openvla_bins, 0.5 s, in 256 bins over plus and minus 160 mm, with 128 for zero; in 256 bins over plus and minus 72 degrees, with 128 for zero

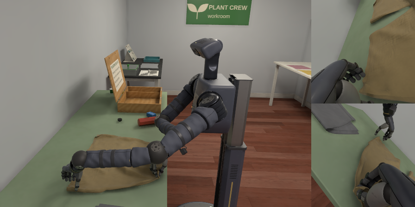R 12 358 1261, -8 95 31, -96 2 -29, 0, tips 17 41 122, 21 56 126, 5 52 125, -13 48 122, -28 49 109. L -380 374 1164, -18 93 31, 50 36 -79, 57, tips 15 -11 125, 21 -82 125, 4 -83 125, -13 -83 121, -28 -85 109. Base. Camera 1588, 2 -94 -33

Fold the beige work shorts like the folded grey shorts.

128 128 128 128 128 128 0 128 128 128 128 128 128 128 128 128 128 128 128 128 128 128 127 149 135 128 128 128 152 128 128 128 128 128 128 128 128 128 128 128 128 128 128 128 128 128 128
